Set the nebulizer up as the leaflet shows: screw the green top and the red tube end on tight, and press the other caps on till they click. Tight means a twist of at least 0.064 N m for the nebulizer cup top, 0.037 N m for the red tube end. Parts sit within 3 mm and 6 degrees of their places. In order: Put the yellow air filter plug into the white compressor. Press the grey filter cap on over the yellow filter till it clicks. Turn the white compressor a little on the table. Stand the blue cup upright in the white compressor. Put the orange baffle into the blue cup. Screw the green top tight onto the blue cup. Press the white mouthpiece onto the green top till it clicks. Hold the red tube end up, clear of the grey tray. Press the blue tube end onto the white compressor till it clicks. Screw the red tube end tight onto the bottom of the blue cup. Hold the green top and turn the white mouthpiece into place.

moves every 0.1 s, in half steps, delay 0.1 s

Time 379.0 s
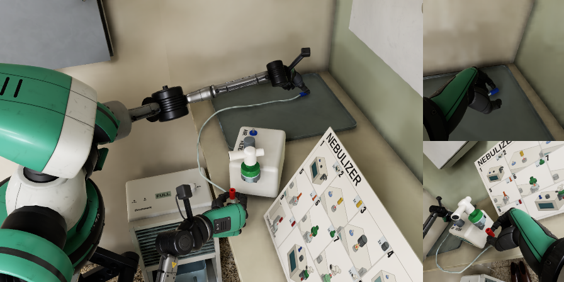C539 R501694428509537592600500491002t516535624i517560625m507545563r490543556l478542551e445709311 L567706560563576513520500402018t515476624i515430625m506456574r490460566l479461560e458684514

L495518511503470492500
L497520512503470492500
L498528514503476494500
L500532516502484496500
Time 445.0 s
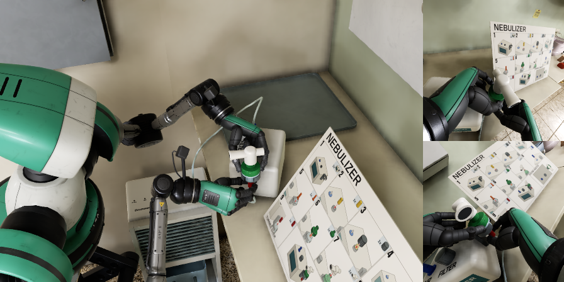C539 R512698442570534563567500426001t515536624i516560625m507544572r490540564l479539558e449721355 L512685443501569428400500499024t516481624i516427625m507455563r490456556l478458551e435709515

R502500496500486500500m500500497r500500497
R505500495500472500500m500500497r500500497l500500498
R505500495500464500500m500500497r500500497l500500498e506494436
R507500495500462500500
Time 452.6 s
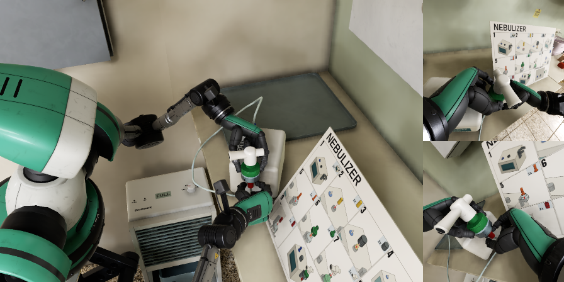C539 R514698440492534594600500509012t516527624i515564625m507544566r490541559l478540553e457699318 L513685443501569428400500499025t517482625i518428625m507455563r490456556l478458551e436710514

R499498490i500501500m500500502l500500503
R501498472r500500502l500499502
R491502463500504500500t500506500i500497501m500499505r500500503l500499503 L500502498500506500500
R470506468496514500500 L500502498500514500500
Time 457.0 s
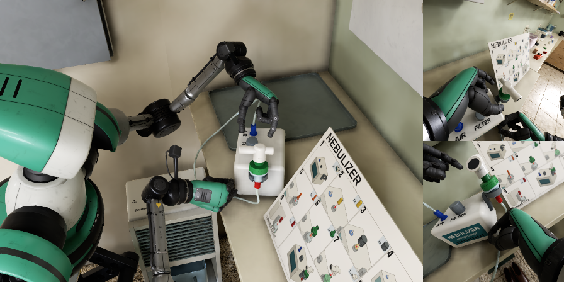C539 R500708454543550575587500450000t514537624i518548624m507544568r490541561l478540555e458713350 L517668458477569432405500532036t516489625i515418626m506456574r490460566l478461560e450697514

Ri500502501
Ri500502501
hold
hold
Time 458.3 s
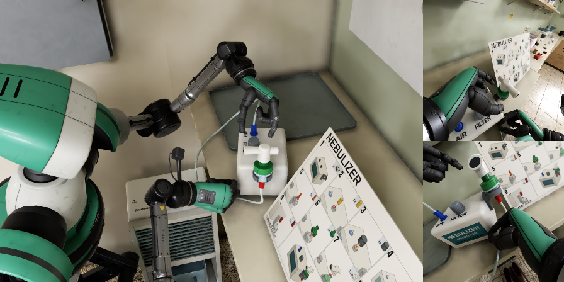C539 R501708453540550577589500454000t514539623i518550625m507544568r490541561l478540555e458713348 L517668458477569432405500532036t516489625i515418626m506456574r490460566l478461560e450697514

R515498494500492500500e507488477
R515500494500490500500i500501500
R513500494500490500500
R511500493
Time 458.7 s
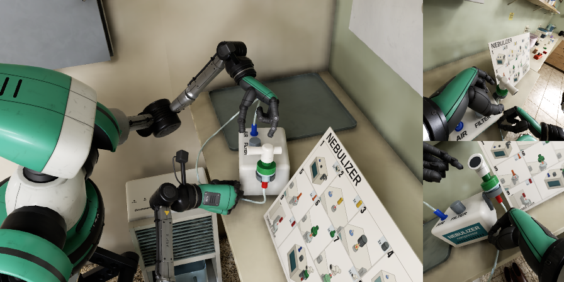C539 R503708452535550579591499460000t514538624i518548624m507544568r490541561l478540555e459711344 L517668457477569432405500532036t516489625i515418626m506456574r490460566l478461560e450697514

R509500495
hold
hold
hold
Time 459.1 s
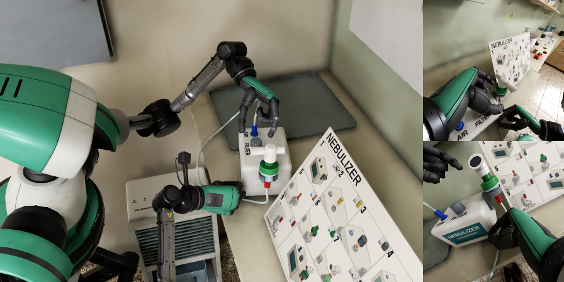C539 R504708452534550580592499461000t514538624i518549624m507544568r490541561l478540555e459711342 L518668458477569432405500532036t516489625i515418626m506456574r490460566l478461560e450697514

Ri500501500
Rt500503499
R502500500
hold
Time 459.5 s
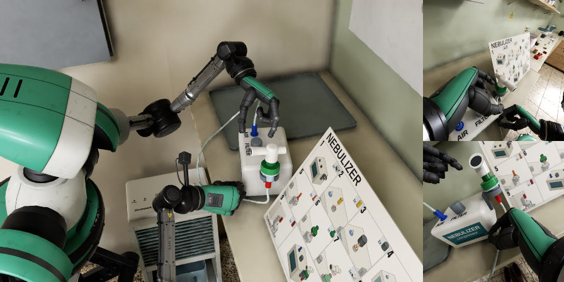C539 R504708451534550580592499461000t514539623i518550625m507544568r490541561l478540555e459711342 L518668457477569432405500532036t516489625i515418626m506456574r490460566l478461560e450697514

hold
hold
hold
R491492489
R483484474
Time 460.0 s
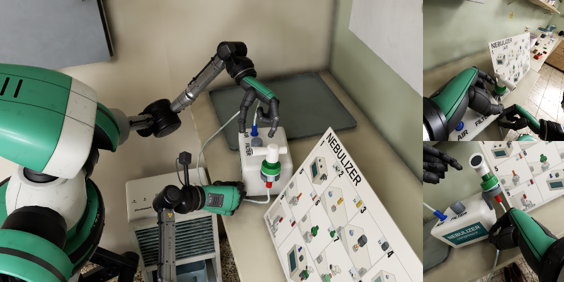C539 R504708451534550580592500461000t514539623i518551625m507544568r490541561l478540555e459711342 L518668457477569432405500532036t516489625i515418626m506456574r490460566l478461560e450697514

R477478461500498500500t501505499i500496499l501500500
R478474453t501510497i501491497m500500499r500501499l501500499
R477470445t500497501i499503501m499499506r500499506l501499505e494488451
R479468441t500497501e493484447
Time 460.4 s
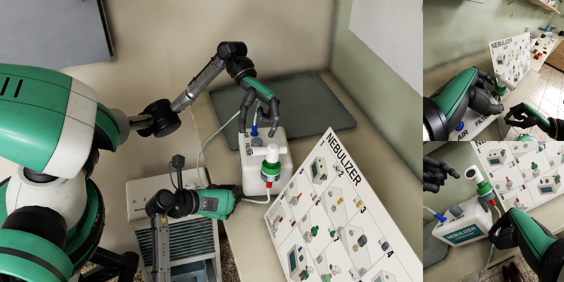C539 R501704444534550580592500461000t514541623i518551625m507544568r490541560l479540555e457711336 L518668457477569432405500532036t516489625i515418626m506456574r490460566l478461560e450697514

R482472447m500500505e492488453
R487480460t501500500i500501500l500500501e490492465
R493490479t501501500i500499500
Rt501502500 L500498500
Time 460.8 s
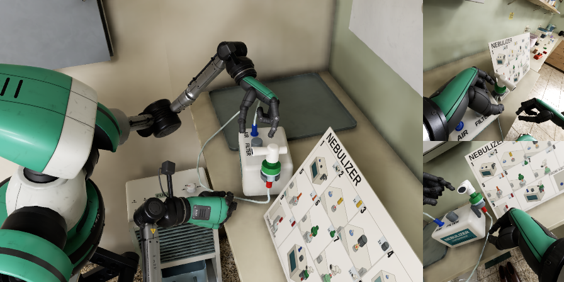C539 R497699434534550580592500461000t514538624i517554626m506543574r490540566l479539560e456708326 L518668457477569432405500532036t516489625i515418626m506456574r490460566l478461560e450698514

R500500500i499498500
Rt501500500i500497499r500500499
Rt501506498i501491497m500500498r500501498l500500498
Rt501512495i502486494m500500497r500500497l501500497
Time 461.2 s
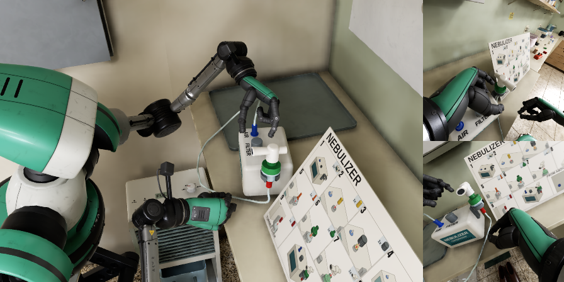C539 R497698433534550580592500462000t515539624i517552626m506544574r490540566l479539560e455708325 L518668457477569432405500532036t516489625i515418626m506456574r490460566l478461560e450697514

R498498498t501509497i502490496m500500497r500500497
Rt501502499i501498499m500500497r500500497l501501497
Rt501501499m500500497r500500497
Ri500498499m500500497l500501498
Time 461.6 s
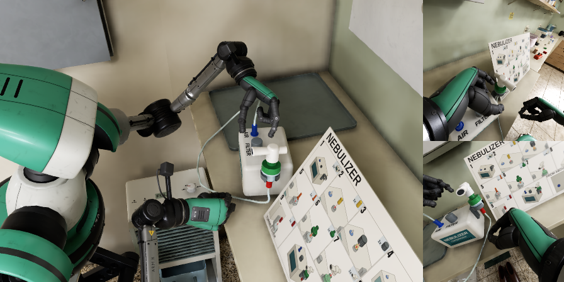C539 R496698432534550580592500461000t515540623i518551625m506544571r490540563l479539556e455708325 L518668457477569432405500532036t516489625i515418626m506456574r490460566l478461560e450697514

Rr500501498
hold
Rt500502500 L502504498498494502500
Rr500501500 L506510497494484503500
L510516497491474505500
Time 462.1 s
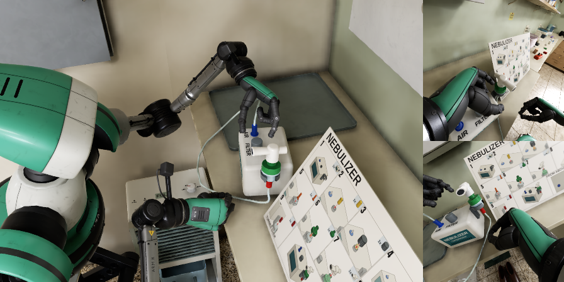C539 R496698432534550580592500461000t515539623i517551625m506544568r490541560l479540554e455708325 L518668457478569431405500531036t516489625i515418626m506456574r490460566l478461560e450698514

Rt500498501i500502501m500500506r500499506l500499505 L511518495489470507500
Rt500501501i500501501 L513520494489468507500
Rt500502500 L513520494489468507500
Rt500504500 L513522492489468509500
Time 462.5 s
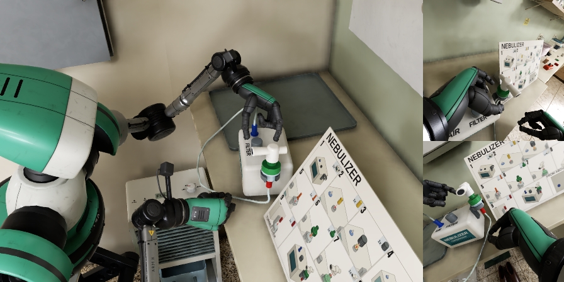C539 R496698432534550580592500462000t515538624i517553626m506543573r490540565l478539558e455708325 L521672456489563423401497511036t516489625i515418626m506456574r490460566l478461560e445702515

Rt500503499i500495499 L512526485489468509500
Rt501508497i501489496m500500498r500500498l501500498 L511528477489474505500
Rt502514495i502484494m500500497r500500497 L508526471494484503500
Rt501506498i501494498m500500497r500500497l501501497 L503518474
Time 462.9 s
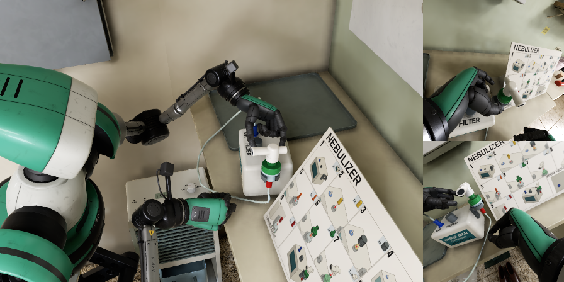C539 R496698432534550580592500462000t514540624i517551625m506544573r490540566l479539559e455708325 L524677453504556417401492490036t516489625i515418626m506456574r490460566l478461560e440707515

Rt501503499i501497499m500500497r500500497l501500497 L502508486500498500500
Rt501503499i501499499m500500497r500500497l500500498
Rt501503499m500500498r500501498l500500499
Ri500501500m500500501r500501501l500500501
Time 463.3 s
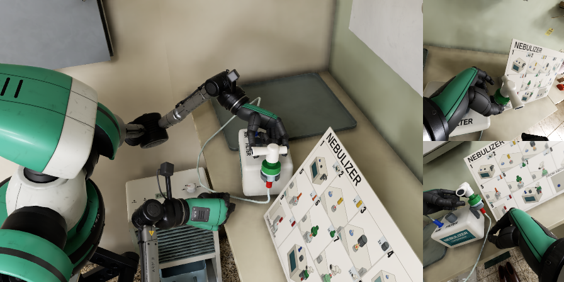C539 R496698432534550580592500461000t514539624i517549625m506544569r490540561l479539555e455708325 L525679449506555417401491487036t516489625i515418626m506456574r490460566l478461560e440708514

Ri500501500m500500502
Rm500500502r500500502l500500502
hold
Rm500500501
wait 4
Rt500503499
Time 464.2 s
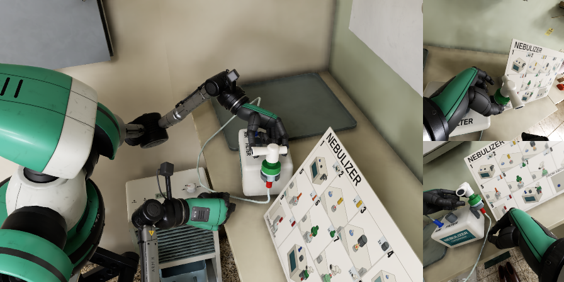C539 R496698432534550580592500461000t514538624i518549625m506544571r490541563l479540557e455708325 L525679450506555417401491487036t516489625i515418626m506456574r490460566l478461560e440708514

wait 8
Rm500500499
hold
hold
Rt500504498
hold
Rl500500499
Rt501504499i501500500m500500499r500500499
Rr500501498l500500498 L499504492504500500500
Rm500500499 L499508480512498501500
Rm500500499 L499512474514498502500
Rm500500499 L499512474510498501500
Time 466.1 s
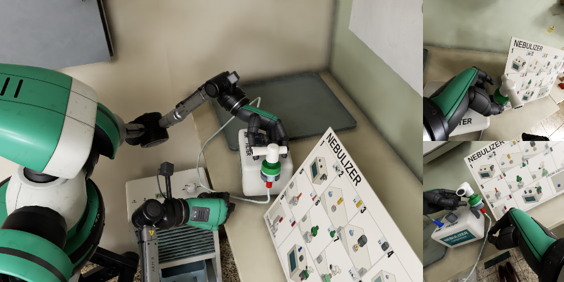C539 R496698432534550580592500461000t514538624i519549625m507544569r490541561l478540555e455708325 L525680448506558419401491487036t516489625i515418626m506456574r490460566l478461560e441707514

L500512480
Rl501501500 L500512482502500500500
L499508488
hold
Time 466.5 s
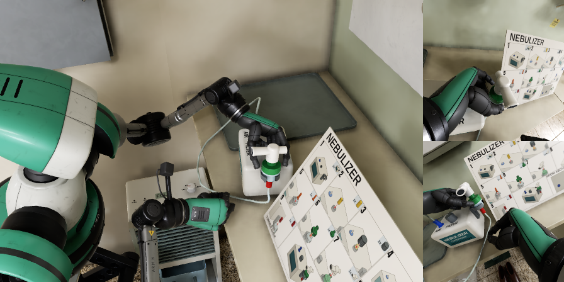C539 R496698432534550580592500461000t514538624i519549625m507544569r490542561l479540555e455708325 L525683443506562422401491486036t516489625i515418626m506456574r490460566l478461560e442707513

Ri499501500
Lt500497500i500503500
Ri500501500 L500500500t500496500i500504500
Li500505500
Lt500496500i500505500
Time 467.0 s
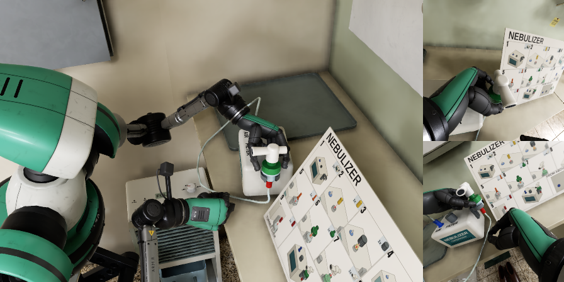C539 R496698432534550580592500462000t514538624i518549625m507544569r490542561l479540555e455708325 L525684443506562422401491486033t516487625i515420626m506456574r490460566l478461560e442707513

Lt500496500i500506500
Lt500496499i500506499
Lt500499499i500503499
Rt500504498 Lt500488498i501513497m500500499r500500499l500500499
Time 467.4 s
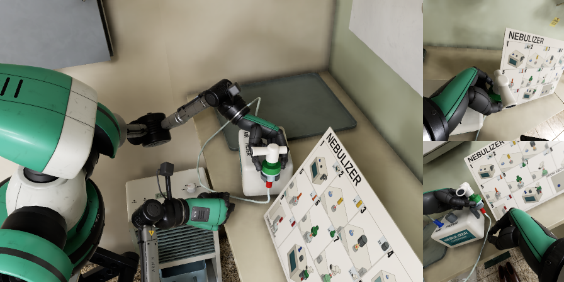C539 R496698432534550580592500461000t514538624i519549625m507544569r490542561l479540555e455708325 L525684443506562422401491486027t516483625i515426626m506456574r490460566l478461560e442707513

Lt501477495i503523494m500500497r500500497l501500497
Ri500502500 Lt502470492i504528491
Ri500502500 L498498500502500498500m500500497r500500497l501499497
Rt500503499i500502500 L498500498507504495500i503528491m500500497r500500497l501499497
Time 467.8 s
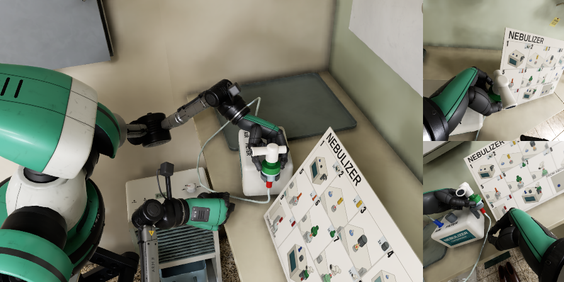C539 R496698432534550580592500461000t514538623i519549625m507544569r490542561l479540555e455708325 L525684443506562422401491486025t515482624i516428625m507456572r490460564l479461557e442707513

Ri500502500 L498504498511508491500m500500497r500500497
Ri500502500 L498504498511510489500m500500497r500500497l500500498
Ri500502500 L498504498509512491500
Ri500502500 L500504498505520495500m500500497r500499497l500500498
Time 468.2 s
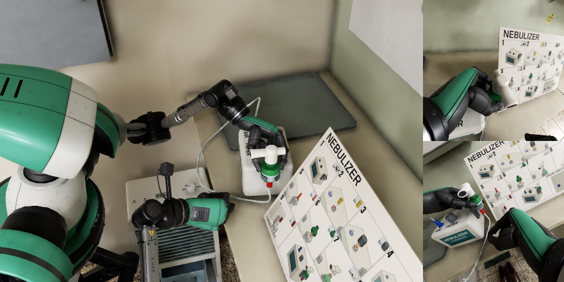C539 R496698432534550580592500461000t514538623i519549625m507544569r490542561l479540555e455708325 L524684442506567426400498491024t516481624i515428625m507456567r490460560l479460554e442707513

Ri500502500 L504502500502528498500
Ri500502500 L504502499500532500500m500500497l500499498
Ri500502500 L504502499500532500500m500499498r499499499
Ri500502500 L504502499500532502500
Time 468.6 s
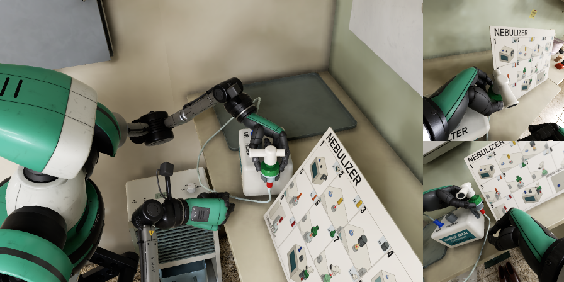C539 R496698432534550580592500461000t514538623i519549625m507544569r490542561l479540555e455708325 L525684442495568427400500507024t517482624i515428625m507456565r491459557l479460552e445706512

Ri500502500 L502502498500530502500
Ri500502500 Lm500499499r500499499l500499499
Ri500502500 L500502500500506500500
Ri500502500
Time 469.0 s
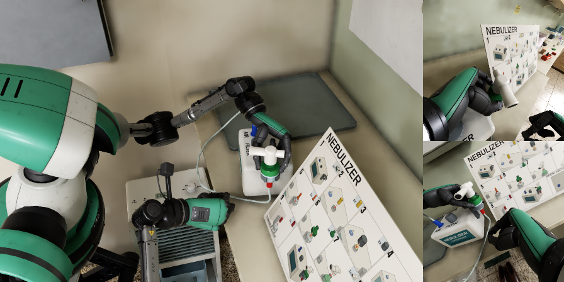C539 R497698432534550580592500461000t514538623i519549625m507544569r490542561l479540555e455708325 L525685442482568429403500525025t517481624i515428625m507455563r490458557l478459551e449705510

Ri500502500
Ri500502500
Ri500502500
Rt500504499i500502500 L500502500500504502500
Ri500502500 L500502498500516502500t499472492r500499500
Ri500502500 L502500498500526500500
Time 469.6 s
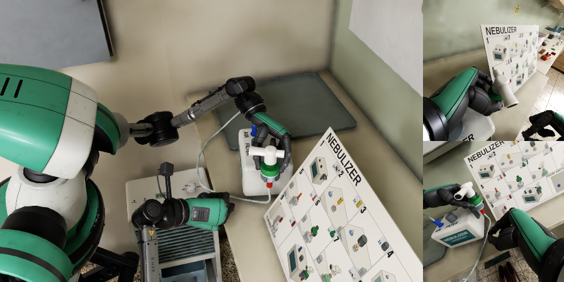C539 R496698432534550580592500462000t514538623i519549625m507544569r490542561l479540555e455708325 L525684442481568429403501526025t517481624i515428625m507454563r490458556l478458551e449705510

Ri500502500 L502500498500532500500
Ri500502500 L502500498500528502500
Ri500502500 L500498498500518502500
Ri500502500 L500496500500502500500
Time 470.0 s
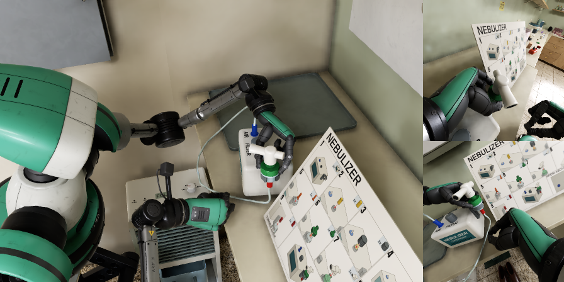C539 R496698432534550580592500461000t514538623i519549625m507544569r490542561l479540555e455708325 L525684442469568434410500543025t515481624i515428625m507454563r490457556l478458551e455703506

Ri500502500 L498496502500484500500
Ri500502500 L496498503500470500500
L494500503502464500500
L496500501502464500500
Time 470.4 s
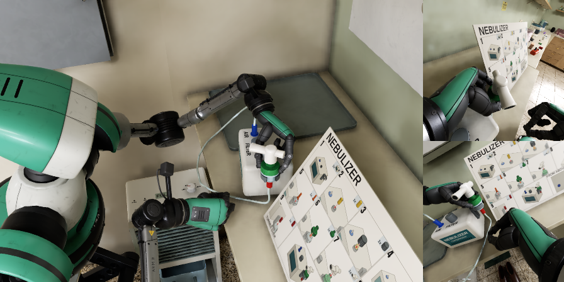C539 R496698432534550580592500462000t514538623i519549625m507544569r490542561l479540555e455708325 L525684442472568432407500537025t514481624i515428625m507454563r490457556l478458551e453703508

L496500501500464500500
L496500501500464500500
L494498501500464498500
L496498501500468498500t503472492
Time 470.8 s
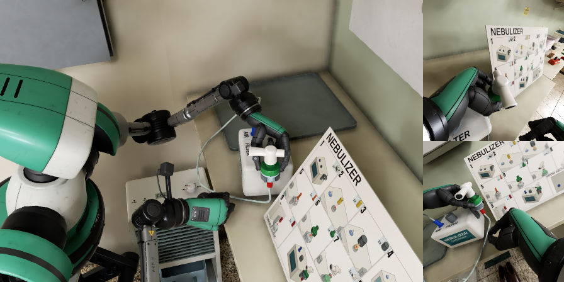C539 R496698432534550580592500462000t514538623i519549625m507544569r490542561l479540555e455708325 L525684442491568428401499512025t514481624i515428625m507454563r490457556l478458551e446705512

L498500502500482500500
hold
L500500500500500500500
hold
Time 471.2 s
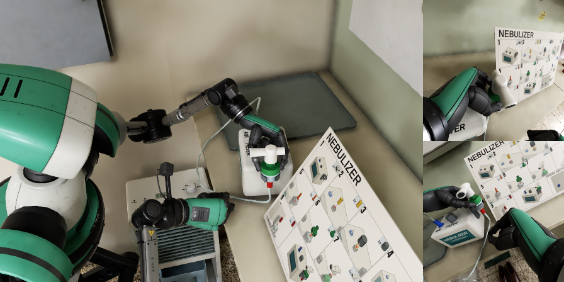C539 R496698432534550580592500462000t514538623i519549625m507544569r490542561l479540555e455708325 L525684442502568427400500497025t515481624i515428625m507454563r490457556l478458551e443705514

hold
L498502500
L498504500t500478495i503521494
Lt500493499i501507499
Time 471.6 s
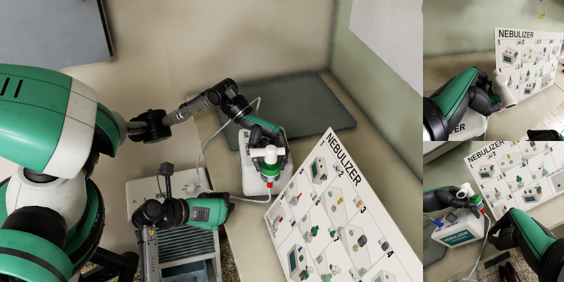C539 R496698432534550580592500461000t514538623i519549625m507544569r490542561l479540555e455708325 L525684442502568427400500497025t516481624i515428625m507454563r490457556l478458551e443705514

Lt500501500i500499500
Lt500501500i500499500
Lt500502500i500499500
Lt500502500i500498500
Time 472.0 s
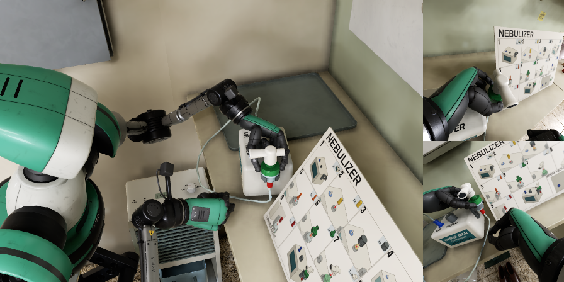C539 R496698432534550580592500462000t514538623i519549625m507544569r490542561l479540555e455708325 L524684442502568427400500497028t516483624i515426625m507454563r490457556l478458551e443705514

L500500500t500505500i500495500m500501502r500501501l500501501
Lt499506500i500492500m500501505r500500503
Lt499504500i500495500m500500506r500501504l500501504
Lm500500506r500501503l501501503
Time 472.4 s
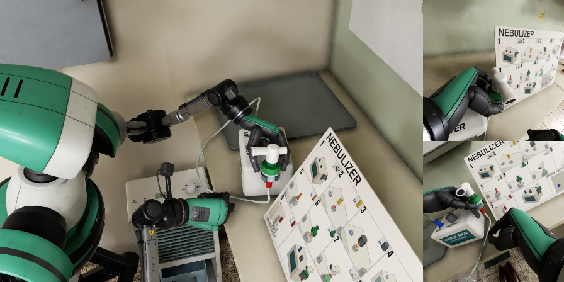C539 R496698432534550580592500462000t514538623i519549625m507544569r490542561l479540555e455708325 L524685442502568427400500497035t516488624i515420625m507455565r490458557l478459551e443705514

Ri500502500 Lm500500505r500503504l501501506
Ri500502500 Lt500499500m500501505r500502504
Ri500502500 Lt500499500l500501504
Ri500502500 Lr500500502l500500502
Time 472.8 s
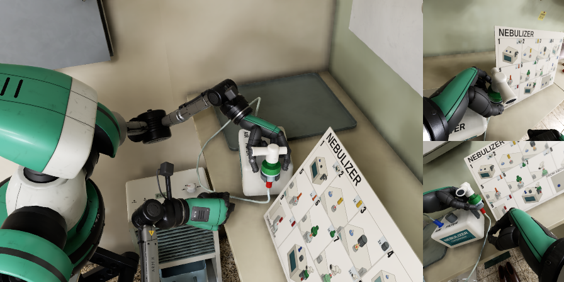C539 R496698432534550580592500462000t514538623i519549625m507544569r490542561l479540555e455708325 L524685442502568427400500497037t515489624i515418625m507456572r490460563l479460557e443705514

Ri500502500 Lr500500502
Ri500502500
Rt500503499
R500496502500502500500i500502500 L500500500498502500500t500501500i500499500
R507478507504512499500t500494500i499511502m500500501r500499501l500500501 L502498500494508499500r500500501
R517458512509524495500t500477502i499529504m500500504r500500502l500500502 L502498500488514501500
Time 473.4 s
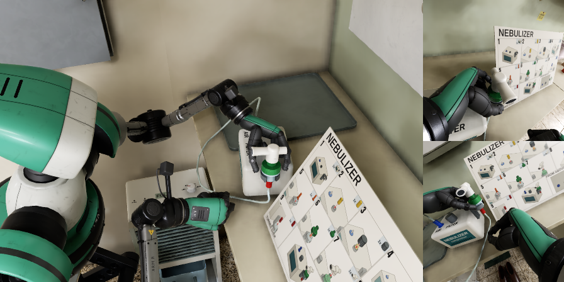C539 R496698432534550580592500461000t514538623i519549625m507544569r490542561l479540555e456708325 L524685442502568427400500498037t515489624i515418625m507456574r490460565l478461559e443705514

R522444517509534491500t500466500i497540501m500500505 L504498502486518500500
R526440519509538489500i497534499m500500504r500500502l500500502e534486585 L502498502486516500500
R526438521511538489500t500485499i498518497r499500502e533478589 L502498500492510501500
R526438521511538491500t500496500i499505498e529474588
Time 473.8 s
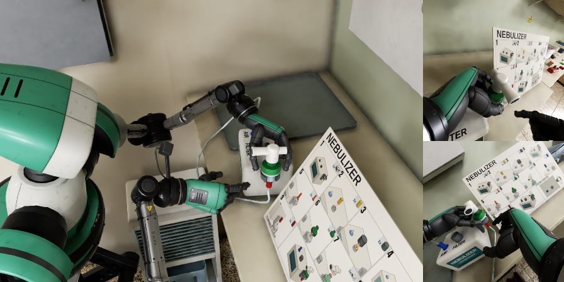C539 R502686436555542572580498440045t514506624i516587627m507544574r490541564l479540558e461707339 L525684442492561421400500510037t515489624i515417625m507456574r490460566l478460559e443707512

R528438522511536491500r500500502l500499501e524470586
R534440520511534491500t501501500r500499501e525454572
R538454515509524493500i500499500r500499501e527446540
R539470509504512497500t500501500l501499501e523450513
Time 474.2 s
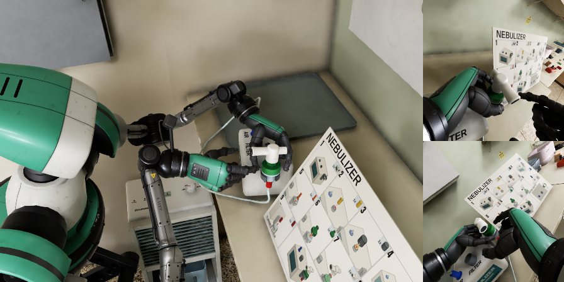C539 R509673440574532559563500422047t515504624i515589626m507544574r490541566l478539559e467700356 L525684442491560421401500511037t515489624i515417625m507456574r490460566l478460559e443708512

R526486503t500501500e512472499
R510494499
Rt501501500i500499499
Rt500501500
